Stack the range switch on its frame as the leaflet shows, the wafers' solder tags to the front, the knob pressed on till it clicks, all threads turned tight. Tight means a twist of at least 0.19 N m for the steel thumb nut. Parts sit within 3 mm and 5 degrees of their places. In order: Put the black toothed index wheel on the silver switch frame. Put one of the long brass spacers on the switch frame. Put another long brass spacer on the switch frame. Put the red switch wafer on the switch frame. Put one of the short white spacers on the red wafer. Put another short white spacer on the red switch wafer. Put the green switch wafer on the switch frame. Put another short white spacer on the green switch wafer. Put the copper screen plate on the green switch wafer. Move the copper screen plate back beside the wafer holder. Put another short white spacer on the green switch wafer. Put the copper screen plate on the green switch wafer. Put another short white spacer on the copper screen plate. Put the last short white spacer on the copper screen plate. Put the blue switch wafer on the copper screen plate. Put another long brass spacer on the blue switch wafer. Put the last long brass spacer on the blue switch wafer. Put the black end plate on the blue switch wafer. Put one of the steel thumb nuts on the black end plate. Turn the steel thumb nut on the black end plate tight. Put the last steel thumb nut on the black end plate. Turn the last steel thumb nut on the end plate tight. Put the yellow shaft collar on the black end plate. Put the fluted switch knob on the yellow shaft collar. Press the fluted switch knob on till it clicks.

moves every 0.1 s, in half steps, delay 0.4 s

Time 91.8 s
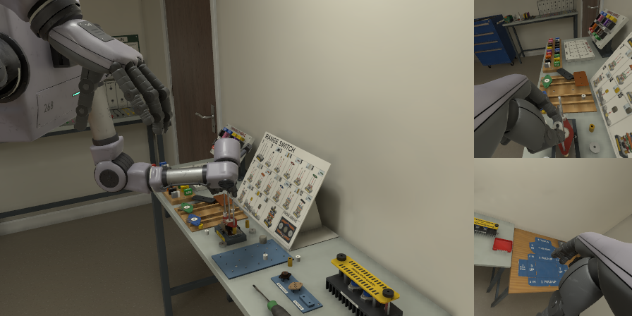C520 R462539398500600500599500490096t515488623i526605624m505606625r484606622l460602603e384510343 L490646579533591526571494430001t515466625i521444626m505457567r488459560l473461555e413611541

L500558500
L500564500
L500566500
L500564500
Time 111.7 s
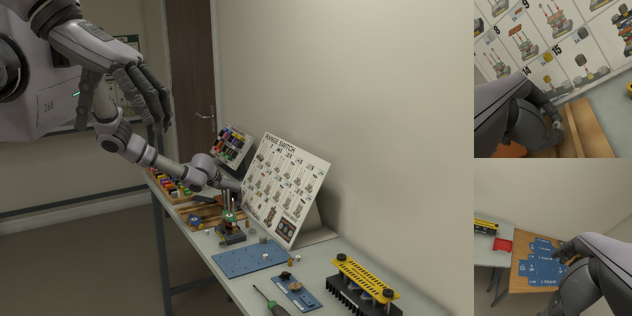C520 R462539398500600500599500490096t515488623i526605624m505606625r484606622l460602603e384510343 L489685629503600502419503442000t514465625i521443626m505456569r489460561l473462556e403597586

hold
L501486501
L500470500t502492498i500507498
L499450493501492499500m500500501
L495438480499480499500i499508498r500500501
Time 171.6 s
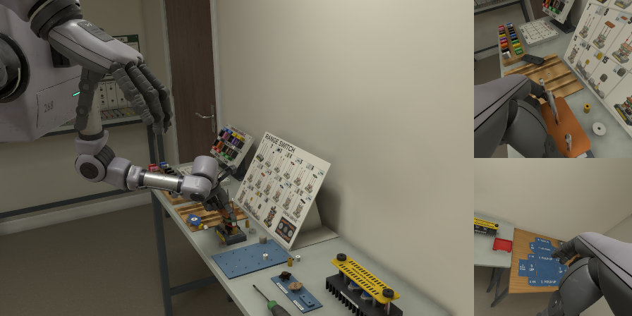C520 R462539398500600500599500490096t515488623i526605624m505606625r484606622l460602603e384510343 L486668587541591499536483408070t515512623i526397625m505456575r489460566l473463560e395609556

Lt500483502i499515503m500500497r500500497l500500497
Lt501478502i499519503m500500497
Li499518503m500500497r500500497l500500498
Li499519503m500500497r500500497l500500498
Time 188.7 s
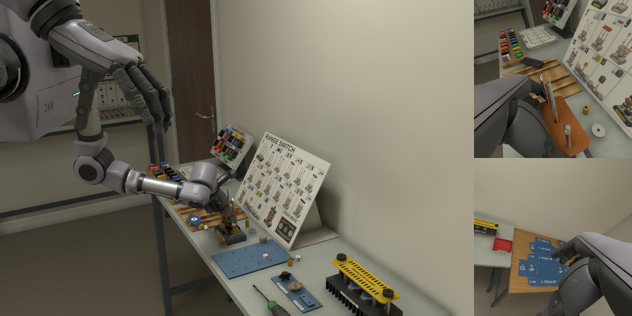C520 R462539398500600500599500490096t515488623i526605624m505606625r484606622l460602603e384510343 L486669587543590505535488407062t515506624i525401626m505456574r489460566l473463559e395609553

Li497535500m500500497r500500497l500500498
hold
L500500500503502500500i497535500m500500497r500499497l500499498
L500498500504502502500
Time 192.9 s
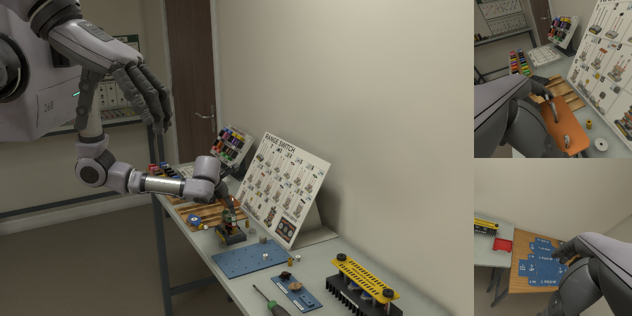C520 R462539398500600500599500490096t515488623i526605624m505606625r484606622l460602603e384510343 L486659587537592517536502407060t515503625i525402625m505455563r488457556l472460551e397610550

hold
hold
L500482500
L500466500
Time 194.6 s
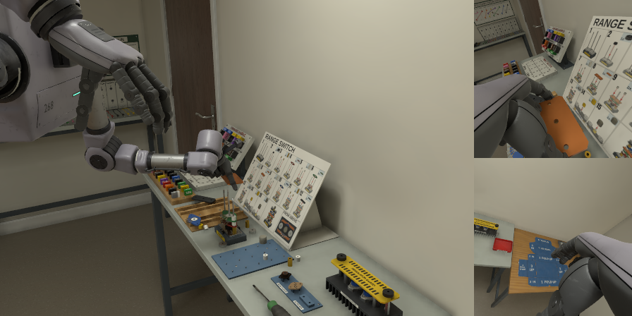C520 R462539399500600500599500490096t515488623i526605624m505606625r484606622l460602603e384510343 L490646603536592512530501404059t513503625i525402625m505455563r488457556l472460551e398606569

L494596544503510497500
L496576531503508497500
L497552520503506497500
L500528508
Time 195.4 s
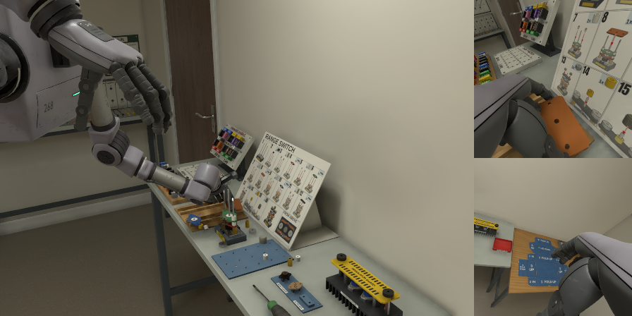C520 R462539398500600500599500490096t515488623i526605624m505606625r484606622l460602603e384510343 L489680623540591508516502401059t515503625i525402625m505455563r488457556l472460551e402603574

L500514500501496501500
L500526500501494501500
L501528499
L500524500500498500500
L500512500t503468500
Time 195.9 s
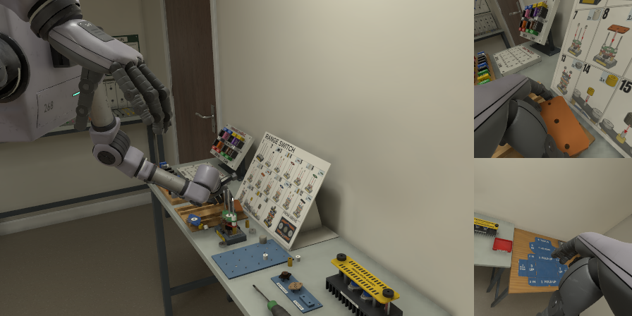C520 R462539398500600500599500490096t515488623i526605624m505606625r484606622l460602603e384510343 L489681623540591508516502401059t515503625i525402625m505455563r488457556l472460551e402604574

hold
hold
L500502500t501484502i498518502
Lt500501500i500501500
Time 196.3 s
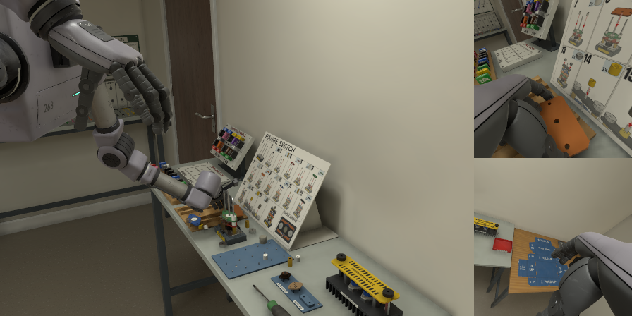C520 R462539398500600500599500490096t515488623i526605624m505606625r484606622l460602603e384510343 L489686623539592510519503402059t515503625i525403625m505455563r488457556l472460551e407605571

Li500499500
hold
Lt500500501i500500501
hold
Lt500504499i500498500m500500501
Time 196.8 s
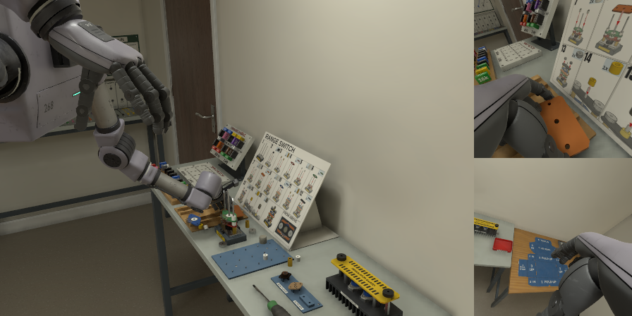C520 R462539399500600500599500490096t515488623i526605624m505606625r484606622l460602603e384510343 L489686623539592510519502402062t516505624i525401625m505455563r488457556l472460551e407605571

Lt500504499i500498500m500501505r500502504l500502504
Lt499504499m500500506r500503507l500501504
Lm500500506l500501504
Lt499500500m500500506r500501505l500501504
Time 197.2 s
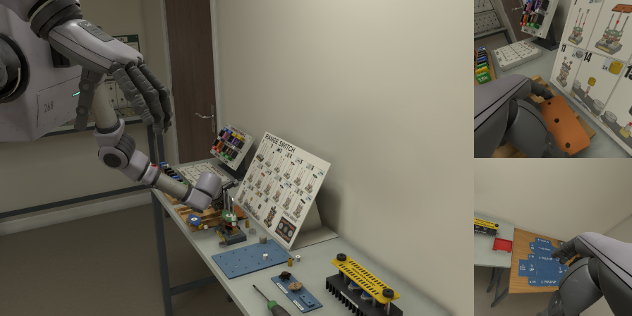C520 R462539398500600500599500490096t515488623i526605624m505606625r484606622l460602603e384510343 L489687623539592510519502402066t516507624i526398625m505455563r488457556l472460551e407605571

Lt500499500m500501505r500500504l500501504
Ll500501504
hold
Li500501500m500500501
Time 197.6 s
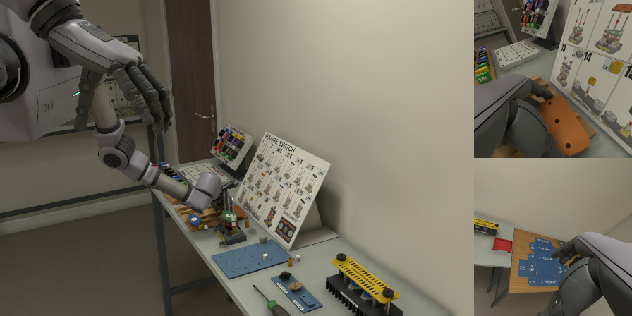C520 R462539398500600500599500490096t515488623i526605624m505606625r484606622l460602603e384510343 L489687623539592510519503402071t515512623i526396625m505456569r489460562l473461555e407605571

hold
hold
hold
hold
hold
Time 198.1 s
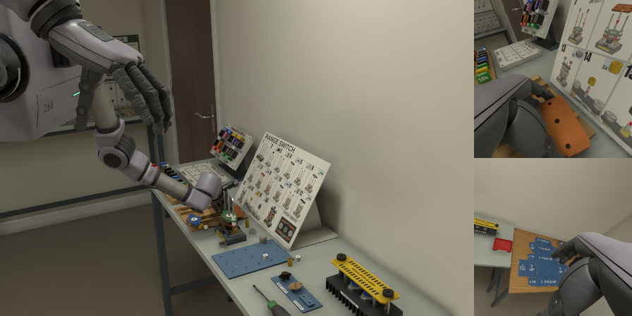C520 R462539398500600500599500490096t515488623i526605624m505606625r484606622l460602603e384510343 L489687623539592510519503402069t515510623i526396625m505457574r489460566l473462560e407605571

L500490500
L500474500
L501456499
L506440492500504500500
L518434475497512503500
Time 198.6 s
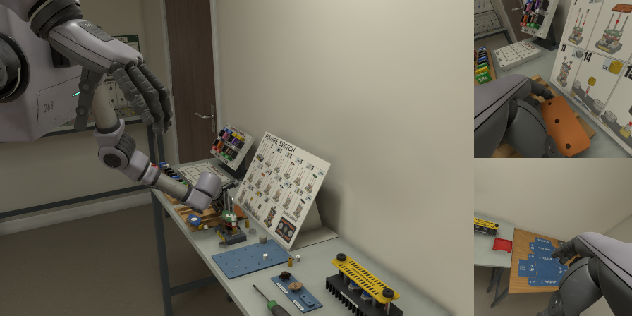C520 R462539398500600500599500490096t515488623i526605624m505606625r484606622l460602603e384510343 L489687623539592510519503402069t515510623i526397625m505457574r489460566l473462560e407605571

L534434454496520507500
L546440435494528508500t500492501i499506501
L552450421491534508500t500489501i499510501
L552462415493536507500t500487501i499512501
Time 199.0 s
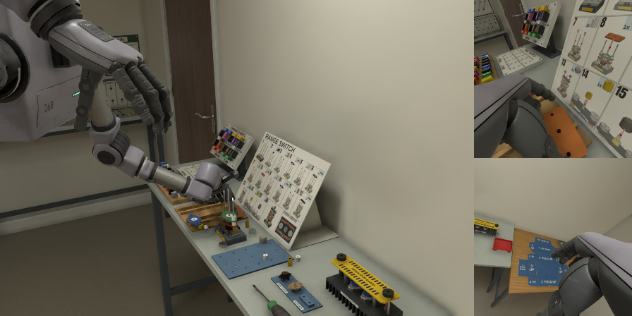C520 R462539398500600500599500490096t515488623i526605624m505606625r484606622l460602603e384510343 L490676622539592509517503401069t515510623i526397625m505457574r489460566l473462560e402604574

L552470412494536505500t500488500i499511500
L548480408496536504500t500489500i499511500
L542486405496538501500t500489500i499510500
L537498402493538498500t500489500i499510500
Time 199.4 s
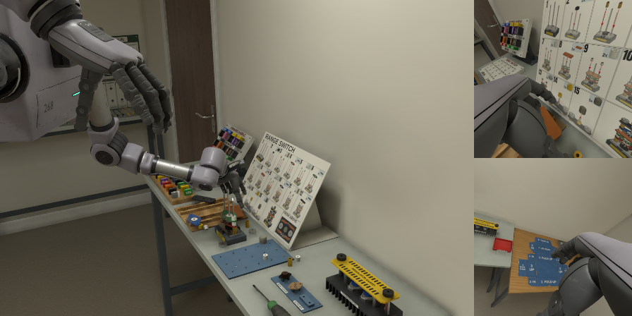C520 R462539398500600500599500490096t515488623i526605624m505606625r484606622l460602603e384510343 L499664607534594497495498400057t515502624i525404626m505457574r489460566l473462560e401604574

L530510400493536496500t500489500i499511500
L523522399495536494500t500491500i499511500
L513536403496536493500t500493500i499511500
L506548410495534491500t500493500i500506500
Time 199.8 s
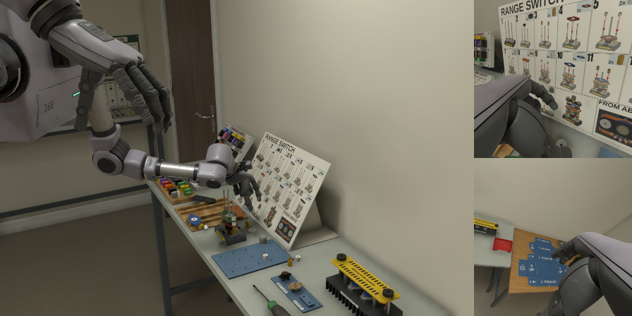C520 R462539398500600500599500490096t515488623i526605624m505606625r484606622l460602603e384510343 L509660586529594485469495405036t515488624i524418626m505457574r489460566l473462560e404607565

L498558419495532491500t500498500i500504500
L493556438497528494500t500497500
L493544457499520496500t500497499i500506499
L495528477499512499500t501489497i499512496m500500497r500500498l500500498
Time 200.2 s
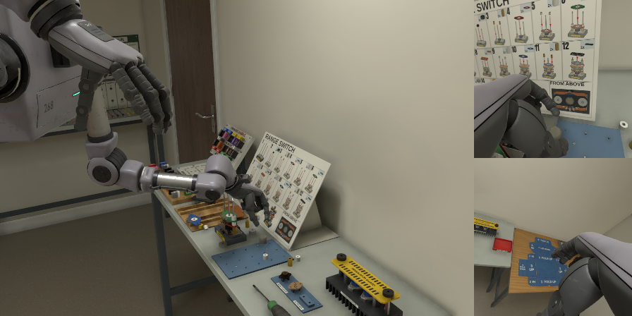C520 R462539398500600500599500490096t515488623i526605624m505606625r484606622l460602603e384510343 L513666565528593474445494417019t515478624i522431626m505457574r489460566l473462560e405610552

L497514491t500499500i500500499m500500501r500501500l500501500
Li500496501m500500501r500500501
Lr500500501l500500501
hold
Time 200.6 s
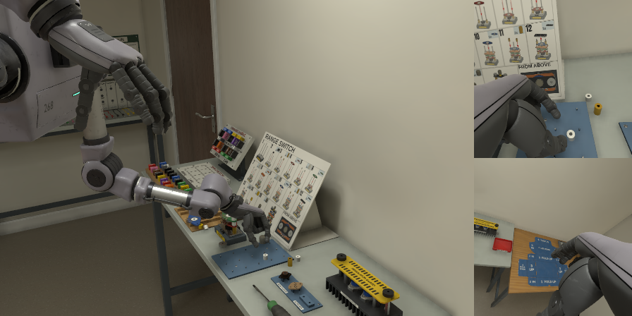C520 R462539398500600500599500490096t515488623i526605624m505606625r484606622l460602603e384510343 L512676552526591468431495428013t515474624i522436625m505457574r489460566l473462560e403611544

L501506499i500499500
L504516496
L509526492
L512530492
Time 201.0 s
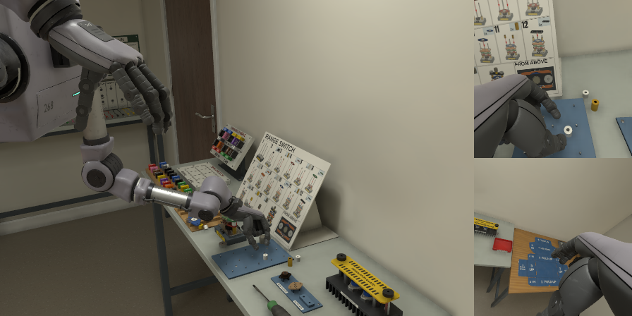C520 R462539398500600500599500490096t515488623i526605624m505606625r484606622l460602603e384510343 L512677552525591467430494429013t515473624i522434626m505457575r489460566l473463560e403611543

L509528492
L507522493
L504514496
L501506499
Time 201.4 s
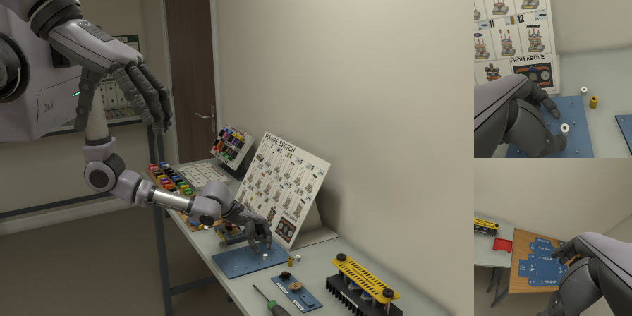C520 R462539398500600500599500490096t515488623i526605624m505606625r484606622l460602603e384510343 L513681551525591467430494429013t515473624i522434626m505457575r489460566l473462560e405611543

hold
Lt500498500i500501500
Lt500495500i500505500
hold
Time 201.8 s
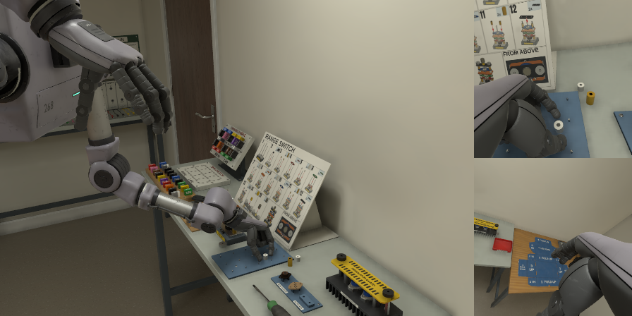C520 R462539398500600500599500490096t515488623i526605624m505606625r484606622l460602603e384510343 L514685550526591467430494429014t515474624i522434626m505457575r489460566l473462560e409611541

Lt500495500i500505500
Lt499495500i499505500
Lt499494500i499505500
Lt499494500i499505500
L500502500t499493499i499505500
L500502500501500499500t500495498i500502499
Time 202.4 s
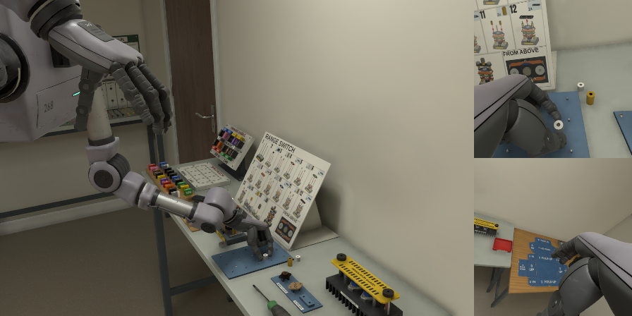C520 R462539398500600500599500490096t515488623i526605624m505606625r484606622l460602603e384510343 L514685549525591467430494429009t516471625i522438626m505457575r489460566l473462560e409611541

Lt500491497i499506497m500500498r500500499l500500499
Lm500500497r500500497l500500497
Lm500500497
Lm500500497r500500497
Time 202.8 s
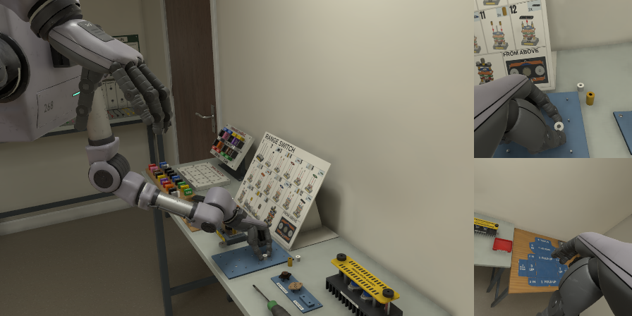C520 R462539398500600500599500490096t515488623i526605624m505606625r484606622l460602603e384510343 L514685549525591467430494429004t515469626i521443626m505457575r489460566l473462560e409611541

Lm500500497r500500497l500500498
hold
Lm500500497r500499498l500500498
L499490501
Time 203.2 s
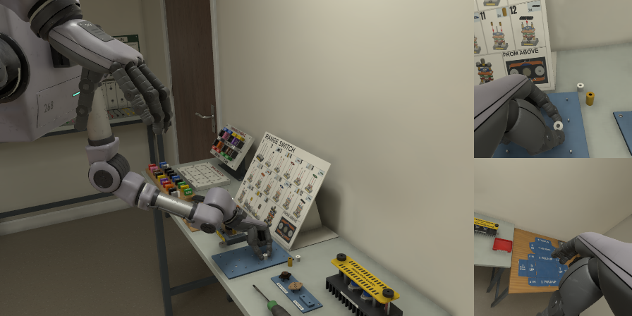C520 R462539398500600500599500490096t515488623i526605624m505606625r484606622l460602603e384510343 L514685549526591468430495429002t515467624i521443625m505456572r489460564l473462557e409611541

L497478503
L489468505500496500500t502494499m500500499r500499499l500499499
L476464512500492500500t503495499i500505499
L454454521501486499500l500499500
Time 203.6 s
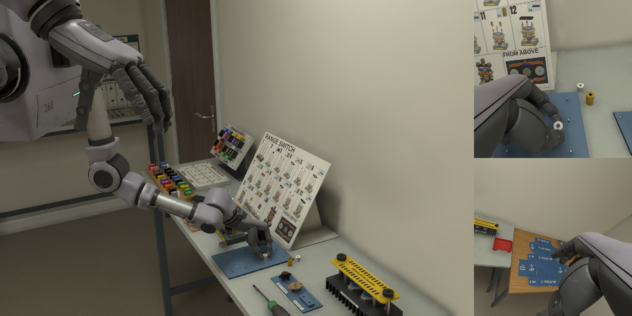C520 R462539398500600500599500490096t515488623i526605624m505606625r484606622l460602603e384510343 L514685549526591468430495429002t515467624i521443625m505456569r489460561l473462555e409611541

L440444532501480499500m500500501r500501501
L431438538503476500500
L428434540503474500500
L425434546501474501500
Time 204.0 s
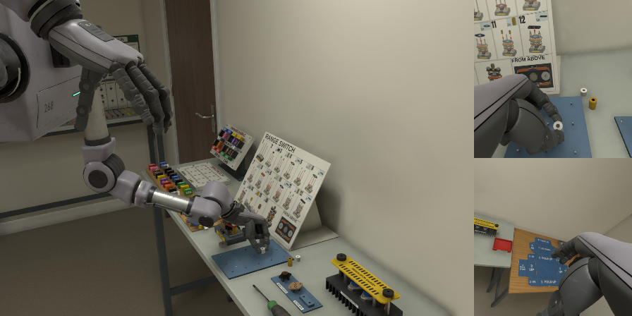C520 R462539398500600500599500490096t515488623i526605624m505606625r484606622l460602603e384510343 L512679551527591468432495427002t514466625i521443625m505456567r488458559l473462554e404611542

L428436552501474501500
L435438556501472501500t501494499i499507498
L439442563501472501500i499508497m500500499r500499499
L450448575499470501500
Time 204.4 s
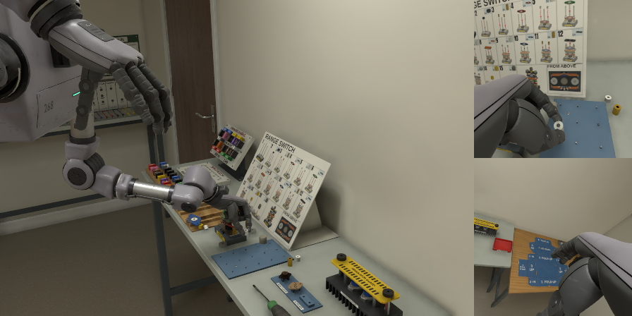C520 R462539398500600500599500490096t515488623i526605624m505606625r484606622l460602603e384510343 L498666558532591475445496417002t515466625i521443626m505456568r488459560l473461554e388609545

L465458585499470501500t502493498i500506497l500500499
L487470594497468500500
L504484592499470499500
L515494571500476497500
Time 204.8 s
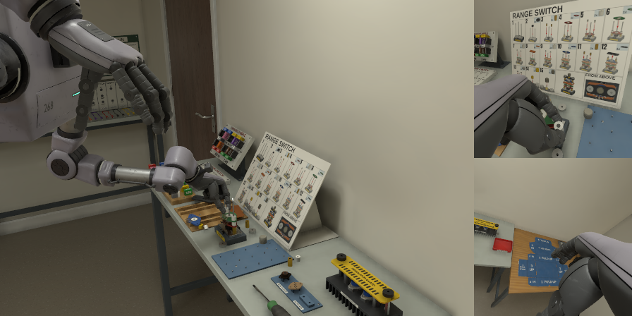C520 R462539398500600500599500490096t515488623i526605624m505606625r484606622l460602603e384510343 L484653571536592482463496407002t515467625i521444626m505456568r488459560l473461554e375604555

L514500547500484497500t502495499i500506499
L509502524500492500500i500505499
Ll500500501
Li499506498m500500501r500501501
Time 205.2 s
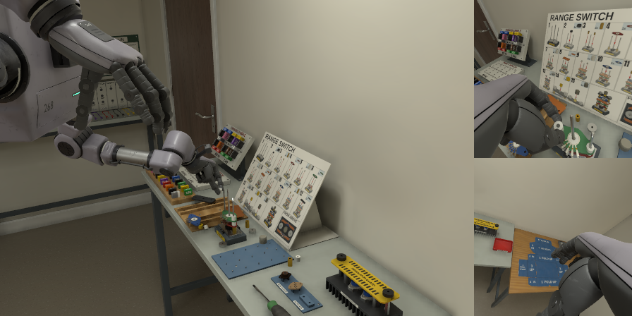C520 R462539399500600500599500490096t515488623i526605624m505606625r484606622l460602603e384510343 L480646590539591489484495401002t515466625i521443625m505456567r488458559l473461553e375596578

hold
hold
L500506500
L500514500
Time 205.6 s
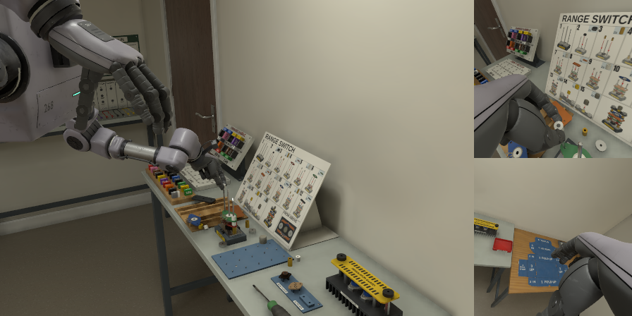C520 R462539398500600500599500490096t515488623i526605624m505606625r484606622l460602603e384510343 L482646596541591491491494401002t515467625i521443626m505456567r488458559l473461553e379594583

L499520499
L499528499
L500544500
L500558500
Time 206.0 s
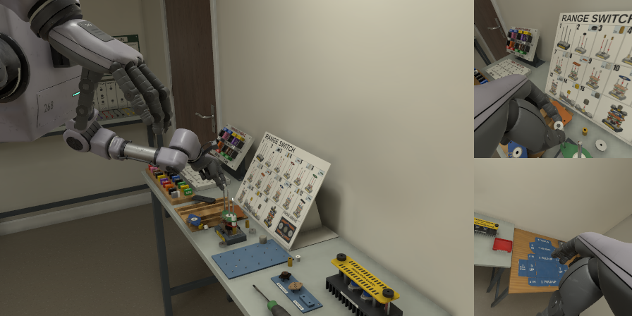C520 R462539398500600500599500490096t515488623i526605624m505606625r484606622l460602603e384510343 L482647596541591491491495401002t515467625i521443626m505456568r489459560l473461554e379594583

L500564500
L500560500
L499548499
L499530499
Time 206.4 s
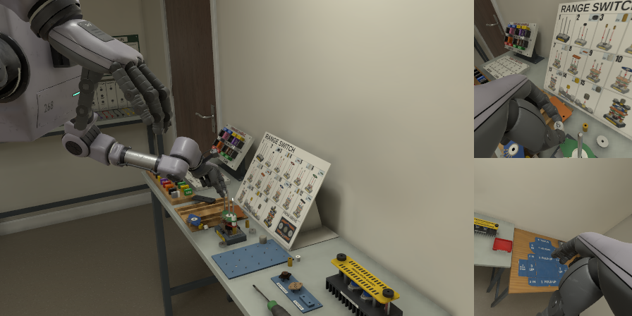C520 R462539398500600500599500490096t515488623i526605624m505606625r484606622l460602603e384510343 L482655596541591491491495401002t515467625i521443626m505456568r489459560l473461554e379597579

L500514500
hold
hold
Lt501496499i500504498
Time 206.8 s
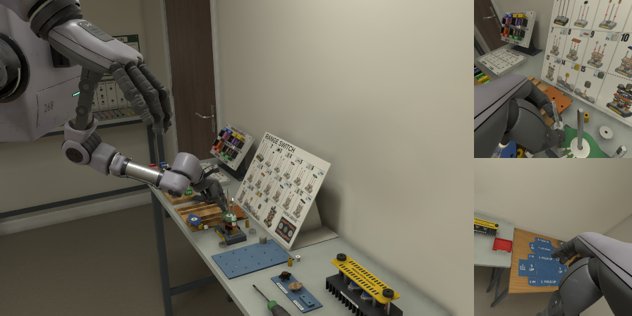C520 R462539398500600500599500490096t515488623i526605624m505606625r484606622l460602603e384510343 L482666596541591491491495401002t516467625i521443626m505456568r489459560l473461554e381601572

Lt500499500i500502500
Lt500501500i500499500
hold
Lt500501500i500499500
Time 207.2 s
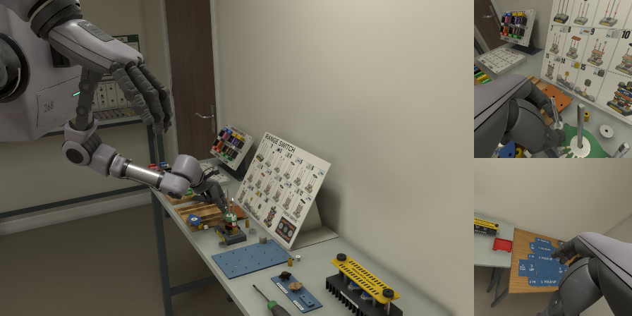C520 R462539398500600500599500490096t515488623i526605624m505606625r484606622l460602603e384510343 L482667596541591491491495401002t516467625i521443626m505456568r489459560l473461554e381601571

Lt500502500i500499500
Lt500504500i500497500
Lt500508500i501493500m500500502r500500502l500500502
Lt500507499i501494499m500500504r500501504l500501503
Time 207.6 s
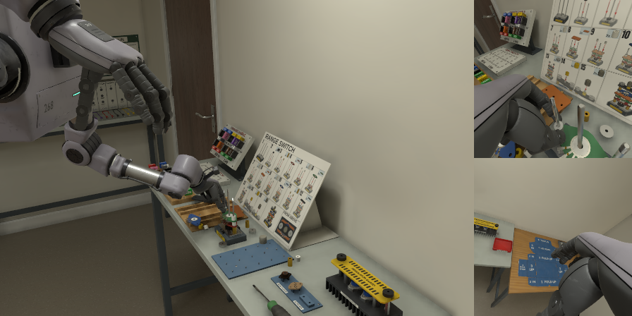C520 R462539398500600500599500490096t515488623i526605624m505606625r484606622l460602603e384510343 L482667596541591491491495401004t516468625i521442626m505456568r489459560l473461554e381601571

Lt499504499m500500505r500501504l500501504
Lt499499500i500499500m500500504r500500503
Lr500500502l500500502
Lt500497500l500500501
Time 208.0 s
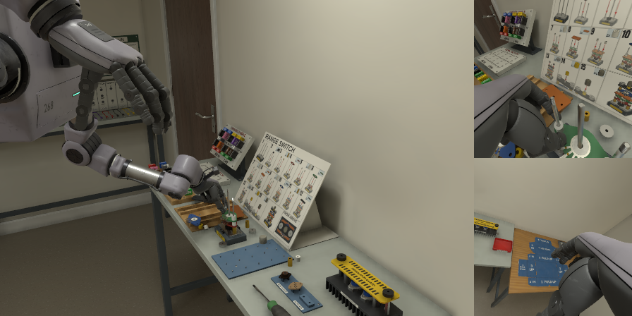C520 R462539398500600500599500490096t515488623i526605624m505606625r484606622l460602603e384510343 L482667596541591491491495401011t516473625i522437626m505456569r489459561l473461555e381601571

Lm500500501
L497500500
L484494501
L472490505499498499500t500502500i500499500
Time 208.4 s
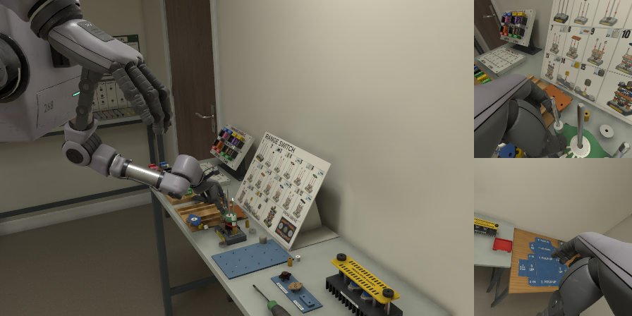C520 R462539398500600500599500490096t515488623i526605624m505606625r484606622l460602603e384510343 L482667596541591491491495401013t515474625i522435626m505457573r489460565l473462559e381601571

L463490513500496497500t500505500i500495500
L463492522500492494500t500508500i501492500
L468498544500486492500t500510500i501490500
L478504567500480489500t500511500i501489500
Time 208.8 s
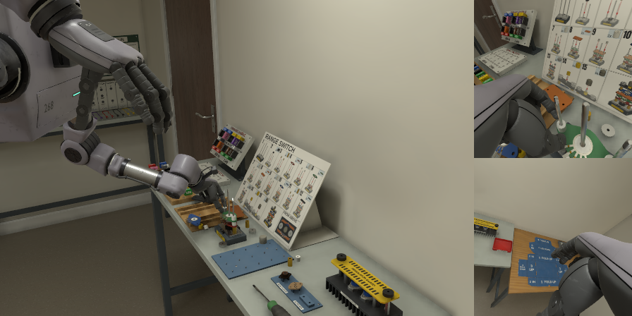C520 R462539398500600500599500490096t515488623i526605624m505606625r484606622l460602603e384510343 L480666596541591491491495401011t515472624i522435626m505457574r489460566l473462559e380601572

L502516575502476490500t500512500i501489500
L522530570503472494500t500512500i501489500
L542542556503468497500t500512500i501489500
L550548547503468497500t500512500i501489500
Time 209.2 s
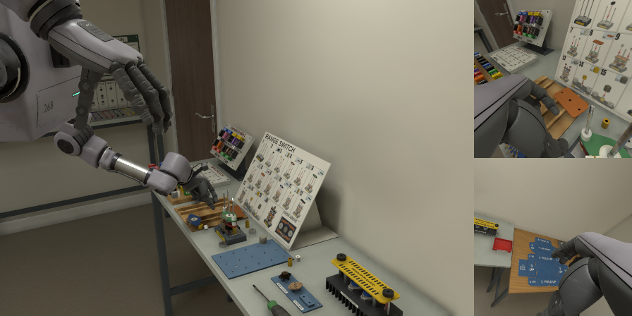C520 R462539398500600500599500490096t515488623i526605624m505606625r484606622l460602603e384510343 L473665601545589494497495400022t515479624i523427626m505457574r489460566l473462559e374595578

L544542530501476499500t500512500i501489500
L531528518501484501500t500511500i501489500
L515516508501490501500t500510499i501490499
hold
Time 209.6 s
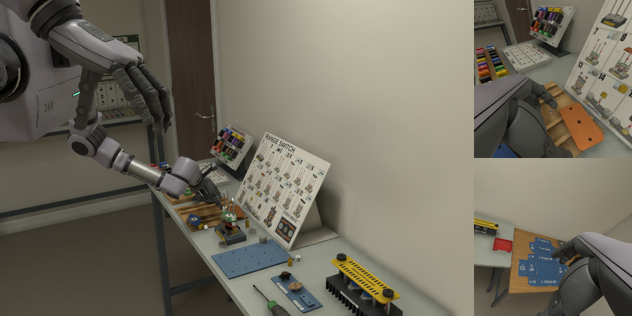C520 R462539398500600500599500490096t515488623i526605624m505606625r484606622l460602603e384510343 L479672618550587506520496402046t515495624i524412626m505457574r489460566l473462559e383598580

hold
hold
L507512502
L513522505
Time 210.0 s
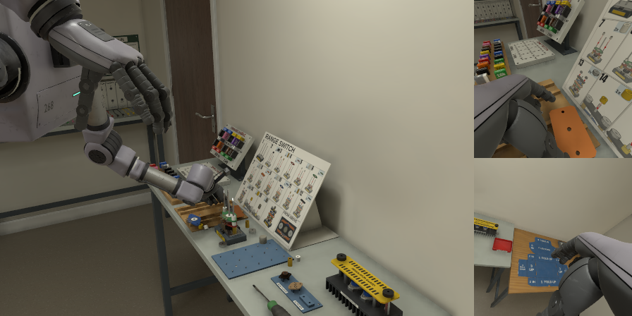C520 R462539398500600500599500490096t515488623i526605624m505606625r484606622l460602603e384510343 L484677621549586512530496405067t515509624i526398625m505457574r489460566l473462559e396603575

L517528503
L514528503
L511524503
L510516505
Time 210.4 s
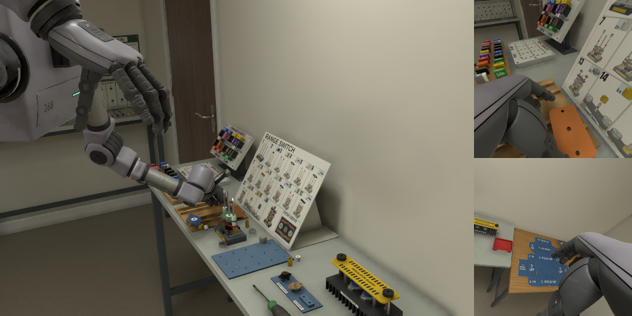C520 R462539398500600500599500490096t515488623i526605624m505606625r484606622l460602603e384510343 L485679622549586512530497405070t515511623i526397625m505457574r489460566l473462559e397603574

L506510503
hold
hold
Lt501499500i500502500
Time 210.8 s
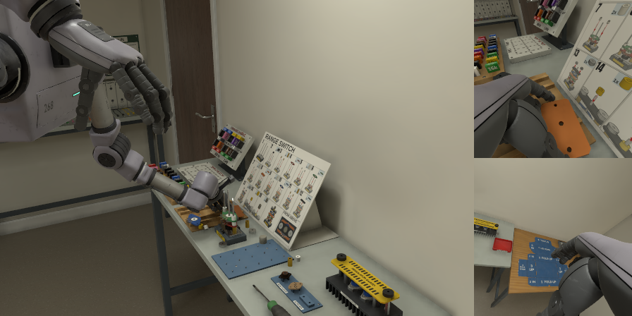C520 R462539398500600500599500490096t515488623i526605624m505606625r484606622l460602603e384510343 L488684623549587512530497405070t515511623i526397625m505457574r489460566l473462559e403605571

Lt500496501i499505501
Lt500495501i499505500
Lt500492501i500506500
Li500502500
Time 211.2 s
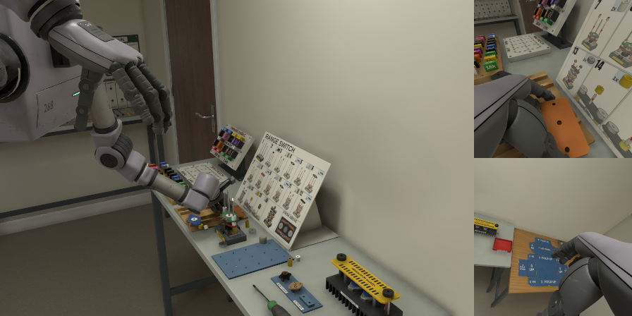C520 R462539398500600500599500490096t515488623i526605624m505606625r484606622l460602603e384510343 L489685623549586512530497405070t515511623i526397625m505457574r489460566l473462559e405605571

Lt500496501i500503501
Lt500493502i499509502m500500497r500500498l500500498
Lt500492502i499512502r500500497
Lt500491502m500500497l500500497
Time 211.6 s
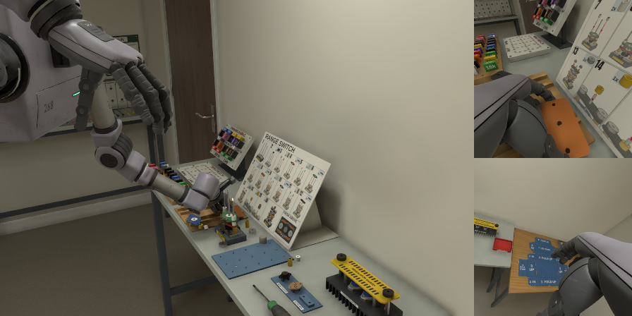C520 R462539398500600500599500490096t515488623i526605624m505606625r484606622l460602603e384510343 L489685623549587512530497405062t515506624i525402625m505457574r489460566l473462559e405605571

Lt501489502m500500497r500500497
L500500500m500500497r500500497l500500498
Lm500500497l500500498
Lm500500497r500500497l500500498
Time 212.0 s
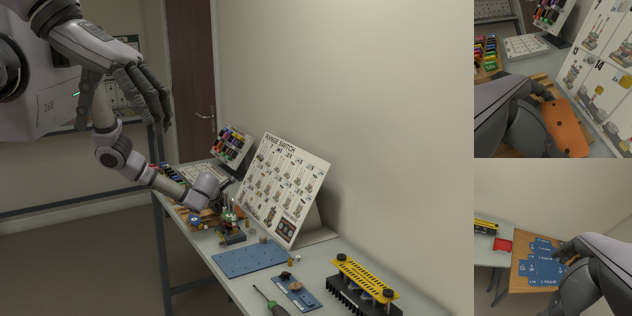C520 R462539398500600500599500490096t515488623i526605624m505606625r484606622l460602603e384510343 L489685623549586512530497405061t514506625i525403626m505456572r489460563l473462557e405605571

Lt501487502i499512502m500500497l500499498
Lt502482502i499517502m500500497r500499497l500499498
Li499518502m500500497l500499498
Ll500499498
Lm500499498r500499499
